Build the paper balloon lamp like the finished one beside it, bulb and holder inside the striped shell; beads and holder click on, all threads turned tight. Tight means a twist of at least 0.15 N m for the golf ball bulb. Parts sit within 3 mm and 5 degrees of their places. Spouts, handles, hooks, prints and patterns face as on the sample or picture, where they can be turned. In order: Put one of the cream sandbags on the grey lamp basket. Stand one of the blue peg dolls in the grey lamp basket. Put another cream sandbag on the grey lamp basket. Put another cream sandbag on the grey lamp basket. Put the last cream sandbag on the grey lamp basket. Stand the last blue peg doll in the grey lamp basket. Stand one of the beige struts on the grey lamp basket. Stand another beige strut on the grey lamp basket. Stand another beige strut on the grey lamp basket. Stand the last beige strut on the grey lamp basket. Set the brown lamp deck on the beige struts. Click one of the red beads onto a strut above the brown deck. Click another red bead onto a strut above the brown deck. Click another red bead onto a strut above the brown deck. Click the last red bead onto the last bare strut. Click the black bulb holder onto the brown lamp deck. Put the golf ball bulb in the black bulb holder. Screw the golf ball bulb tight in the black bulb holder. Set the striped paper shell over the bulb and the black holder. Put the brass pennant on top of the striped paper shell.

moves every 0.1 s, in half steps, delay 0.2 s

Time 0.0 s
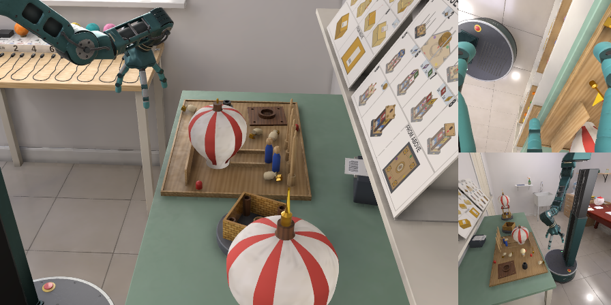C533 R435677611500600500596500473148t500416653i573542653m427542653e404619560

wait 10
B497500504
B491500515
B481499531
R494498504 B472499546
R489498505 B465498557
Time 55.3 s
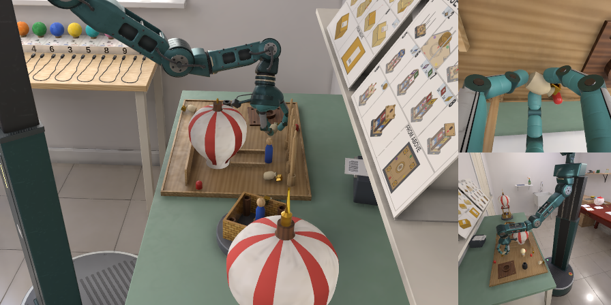C533 R536695590522597513540479589024t500482651i519511652m482511652e465637585

R487438579537456484500t500504498i488494495m511494495
R481440575539452485500t500505498i487493494m513494494
R475442570537450492500i486493493m513493493
R469442566534450500500t500505498i486493494m514493494
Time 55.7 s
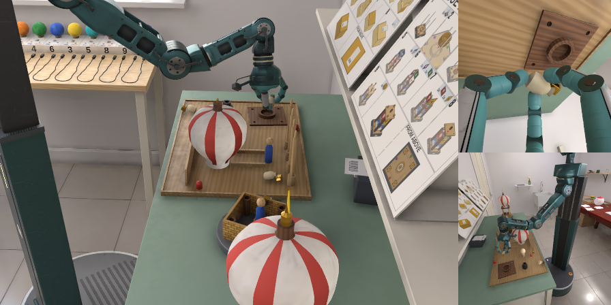C533 R533678608520588543507455589023t500483651i519511652m482511652e461641585

R464442562534450496500i486493493m514494494
R456442559537452490500i486493493m513494494
R448442557539456481500i486493493m514494494
R444440556542460473500i486494493m514494493
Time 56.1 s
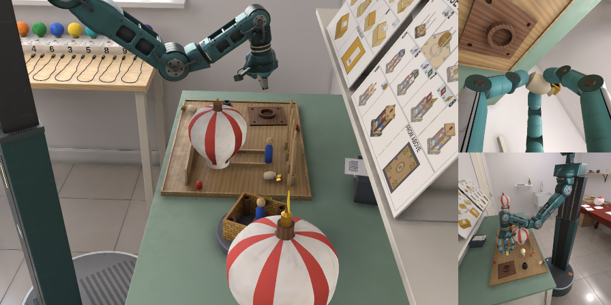C533 R525665623502573569474434571023t500483651i518511652m482510652e461642584

R442438556542462473500i486494493m514494493
R444438560538462476500i486494493m514494493
R444438562533462482500i486494493m514494494
R444438562529462490500i486494493m514495494
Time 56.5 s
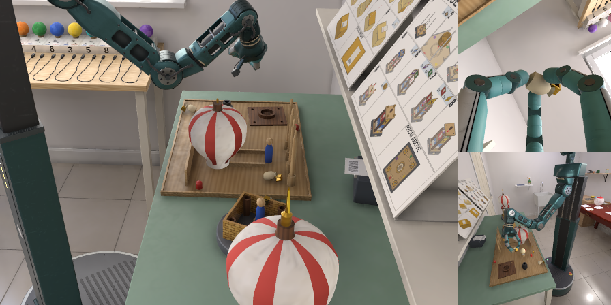C533 R513651636490550586444426537023t500483651i518511652m482510652e456647583

R446440558524464496500i485494493m514495494
R448440557522468499500t500503499i487495495m512496495
R454448551518476499500t500502499i489496495m511497495
R461456541514486499500t500501500i489497496m510497496
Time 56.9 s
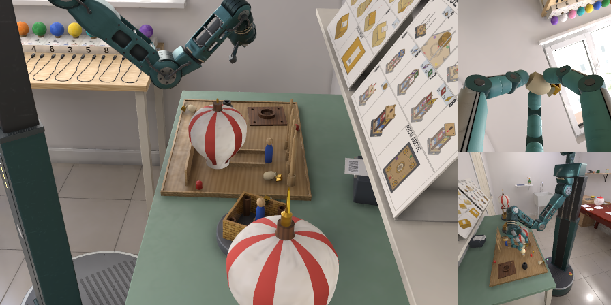C533 R502639648471535589433426508023t500483651i518511652m482510652e456646586

R470468530510492499500i489497495m510497495
R481478521506496498500i489497495m510497496
R491490511t500502499i489497495m510497496
Ri489497496m511497496
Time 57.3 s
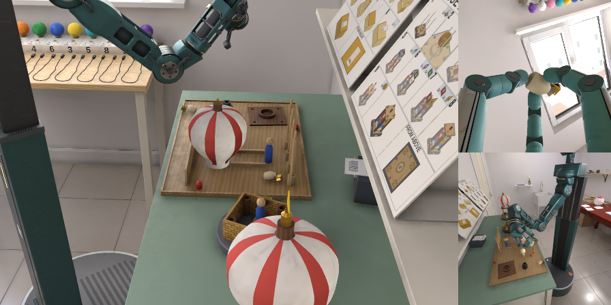C533 R492629657460526588432427491023t500482651i519511652m482511652e457645590

R500500500i489497496m511497496
Ri489497496m511497496
Ri488497495m511497496 B500500499
Ri488497495m511497496 B496500493
